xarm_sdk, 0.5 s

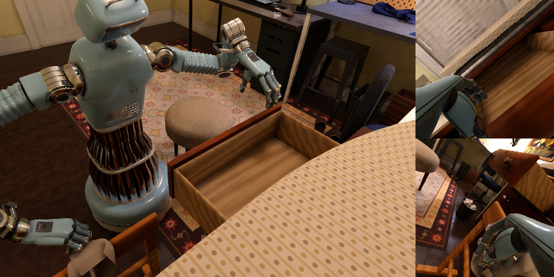R 418 -365 564, 0 0 -100, 43 90 0, 0, tips 15 80 126, 25 93 127, 6 94 128, -11 93 123, -28 96 107. L 510 327 900, 3 0 -100, -100 3 -3, 108, tips 16 -23 126, 25 -155 127, 7 -155 127, -11 -156 122, -28 -156 103. Camera 999 -360 1393, -55 52 -65, 66 75 5
right.set_servo_cartesian([418.3, -365.3, 564.4, 179.8, 0.1, 154.6])
right.set_gripper_position(0)
right.move_thumb(15.0, 80.4, 125.9)
right.move_index(24.7, 93.3, 127.1)
right.move_middle(6.3, 94.5, 127.6)
right.move_ring(-11.1, 93.1, 123.0)
right.move_little(-28.1, 96.0, 106.8)
left.set_servo_cartesian([510.5, 326.6, 899.5, -178.2, -0.2, -91.7])
left.set_gripper_position(850)
left.move_thumb(16.1, -22.9, 126.4)
left.move_index(24.9, -155.2, 127.3)
left.move_middle(6.5, -155.2, 127.3)
left.move_ring(-11.3, -155.9, 122.4)
left.move_little(-27.9, -155.7, 103.1)

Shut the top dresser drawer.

right.set_servo_cartesian([408.5, -365.9, 570.6, 179.9, 0.2, 154.6])
right.set_gripper_position(425)
right.move_thumb(16.2, 53.2, 128.3)
right.move_index(24.4, 124.8, 127.8)
right.move_middle(6.5, 124.7, 127.0)
right.move_ring(-11.2, 125.3, 122.0)
right.move_little(-27.4, 127.7, 106.1)
left.set_servo_cartesian([456.8, 315.2, 862.1, -167.8, -1.2, -106.6])
